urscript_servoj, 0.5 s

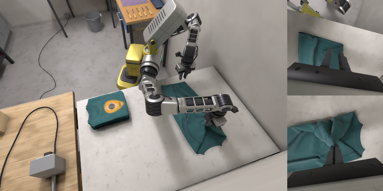R joints -24 122 29 87 -61 93 -17, 420 -425 82, 1 0 -100, 49 -87 0, 3. L joints 126 -6 -90 92 126 -86 34, 272 -117 77, 0 -1 -100, 88 47 -1, 22. Torso joints 148. Base. Camera 165 -817 856, -13 55 -83, 98 18 -3
servoj([-0.4214, 2.1321, 0.5132, 1.5116, -1.0663, 1.6160, -0.3051]) # right
rq_move(247) # right
servoj([2.1988, -0.1010, -1.5642, 1.5982, 2.1983, -1.4950, 0.5974]) # left
rq_move(204) # left
set_torso([0.148])
set_base([0.000, 0.000, 0.0000])

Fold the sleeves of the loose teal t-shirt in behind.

servoj([-0.3243, 2.0320, 0.4563, 1.6065, -1.1314, 1.6387, -0.2877]) # right
set_base([0.000, 0.000, -0.0001])
